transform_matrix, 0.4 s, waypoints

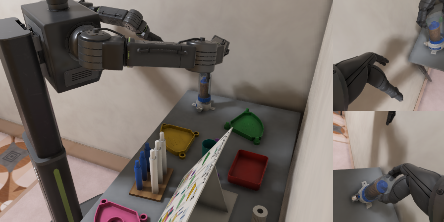R 599 -87 160, -1 -2 -100, 36 93 -2, 49, tips 13 9 105, 20 71 106, 5 70 105, -9 35 47, -18 35 43. L 493 147 218, 0 0 -100, -100 -1 0, 81, tips 13 11 103, 20 -89 104, 5 -89 105, -9 -34 56, -18 -32 50. Base. Camera -228 -1019 810, 46 69 -55, 82 -57 -3
right matrix: -0.933 0.359 -0.007 0.599 0.359 0.933 -0.017 -0.087 0.001 -0.018 -1.000 0.160; gripper: 0.049; thumb: 0.013 0.009 0.105; index: 0.020 0.071 0.106; middle: 0.005 0.070 0.105; ring: -0.009 0.035 0.047; little: -0.018 0.035 0.043
left matrix: 0.006 -1.000 0.003 0.493 -1.000 -0.006 0.002 0.147 -0.002 -0.003 -1.000 0.218; gripper: 0.081; thumb: 0.013 0.011 0.103; index: 0.020 -0.089 0.104; middle: 0.005 -0.089 0.105; ring: -0.009 -0.034 0.056; little: -0.018 -0.032 0.050
base: 0.000 0.000 0.000

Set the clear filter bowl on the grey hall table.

right matrix: -1.000 -0.022 -0.001 0.598 -0.022 1.000 0.007 -0.084 0.001 0.007 -1.000 0.161; gripper: 0.035; thumb: 0.014 0.035 0.099; index: 0.019 0.055 0.103; middle: 0.005 0.057 0.102; ring: -0.009 0.036 0.047; little: -0.018 0.034 0.043
left matrix: -0.001 -1.000 -0.001 0.494 -1.000 0.001 0.000 0.148 0.000 0.001 -1.000 0.218; thumb: 0.013 0.010 0.103; ring: -0.009 -0.034 0.055; little: -0.017 -0.032 0.050
